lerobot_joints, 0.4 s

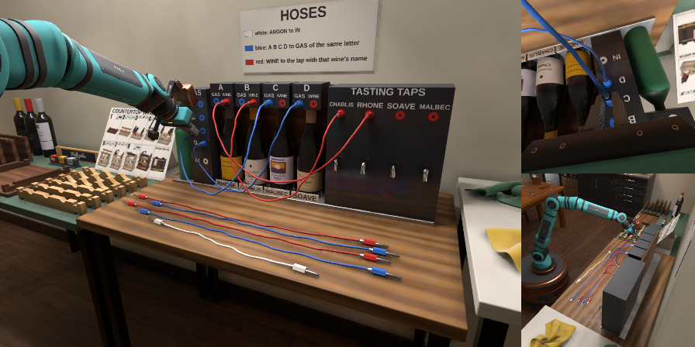R joints -20 19 85 -34 31 44, 970 254 217, 78 -3 -62, 4 100 0, 15. Camera 99 -403 427, 86 41 -32, 42 -91 -3
{"j1.pos": -19.5, "j2.pos": 18.6, "j3.pos": 85.3, "j4.pos": -33.9, "j5.pos": 30.9, "j6.pos": 43.8, "grip.pos": 13}

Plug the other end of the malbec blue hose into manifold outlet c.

{"j1.pos": -18.8, "j2.pos": 21.1, "j3.pos": 81.7, "j4.pos": -32.2, "j5.pos": 31.4, "j6.pos": 41.6, "grip.pos": 0}
